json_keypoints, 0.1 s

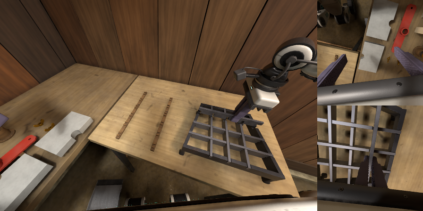R 391 -336 96, 1 1 -100, 92 -38 0, 8. L 300 390 277, 0 0 -100, 0 100 0, 128. Base. Head -4 48. Camera 149 -6 465, 67 -5 -74, -7 -100 0
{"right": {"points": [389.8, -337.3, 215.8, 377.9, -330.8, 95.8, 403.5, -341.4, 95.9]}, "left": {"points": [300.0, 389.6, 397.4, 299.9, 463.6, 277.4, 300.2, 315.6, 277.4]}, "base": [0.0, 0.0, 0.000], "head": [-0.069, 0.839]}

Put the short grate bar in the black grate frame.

{"right": {"points": [389.8, -337.9, 204.1, 381.4, -332.0, 84.1, 399.9, -339.6, 84.1]}, "left": {"points": [299.7, 389.8, 397.5, 299.7, 463.8, 277.5, 300.0, 315.8, 277.5]}}
